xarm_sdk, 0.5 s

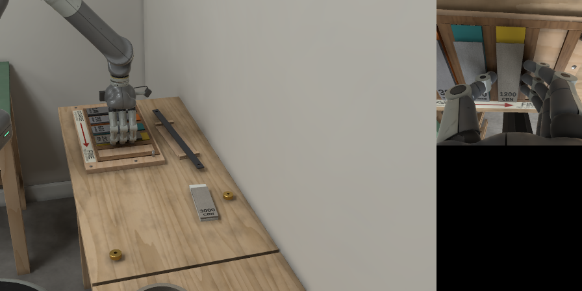R 437 333 46, -2 -1 -100, 39 -92 0, 53, tips 0 -39 176, 30 37 178, 0 37 178, -30 38 178. Base. Camera 871 -1307 911, -6 88 -47, 100 9 4
arm.set_servo_cartesian([437.4, 332.6, 46.1, 179.8, 1.6, 22.7])
arm.set_gripper_position(294)
arm.move_thumb(0.0, -38.6, 175.7)
arm.move_index(30.3, 37.0, 177.7)
arm.move_middle(0.0, 37.5, 178.3)
arm.move_ring(-30.3, 37.6, 178.3)
base.move(0.0, 0.0, 0.0)

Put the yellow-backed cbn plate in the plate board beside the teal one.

arm.set_servo_cartesian([440.4, 330.3, 61.0, 179.8, 1.4, 23.4])
arm.set_gripper_position(327)
arm.move_thumb(0.0, -43.1, 176.6)
arm.move_index(30.3, 40.2, 178.7)
arm.move_middle(0.0, 38.8, 178.3)
arm.move_ring(-30.3, 38.9, 178.3)
